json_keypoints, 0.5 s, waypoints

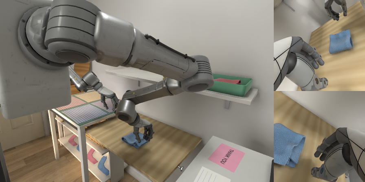R 489 -86 813, 6 -1 -100, 99 -14 6, 25, tips 15 31 134, 25 71 135, 6 71 135, -12 72 132. L 513 223 890, 18 -1 -98, -46 88 -9, 31, tips 15 -27 134, 25 -75 136, 7 -75 135, -12 -75 131. Base. Camera -69 -563 1299, 70 66 -29, 69 -72 2
{"right": {"points": [481.8, -84.8, 933.1, 466.7, -83.1, 812.0, 510.7, -89.5, 814.6], "thumb": [15.3, 30.7, 134.3], "index": [24.7, 71.5, 135.2], "middle": [6.4, 71.4, 135.1], "ring": [-11.7, 72.2, 131.5]}, "left": {"points": [491.1, 224.5, 1008.1, 500.9, 245.8, 887.6, 524.4, 200.7, 892.4], "thumb": [14.7, -27.3, 134.1], "index": [24.7, -74.5, 135.8], "middle": [6.6, -74.6, 135.3], "ring": [-11.8, -74.7, 131.5]}, "base": [0.0, 0.0, 0.000]}

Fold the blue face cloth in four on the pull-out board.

{"right": {"points": [475.2, -6.0, 903.9, 465.2, -5.9, 782.2, 509.6, -7.9, 786.8], "thumb": [15.0, 30.1, 134.5], "index": [24.7, 71.8, 135.2], "middle": [6.4, 71.7, 135.1], "ring": [-11.7, 72.3, 131.5]}, "left": {"points": [506.8, 289.6, 1024.9, 510.2, 307.4, 903.5, 546.2, 271.7, 910.0], "thumb": [14.8, -27.9, 134.5], "index": [24.7, -74.6, 135.8], "middle": [6.6, -73.8, 135.3]}, "base": [0.0, 0.1, 0.000]}
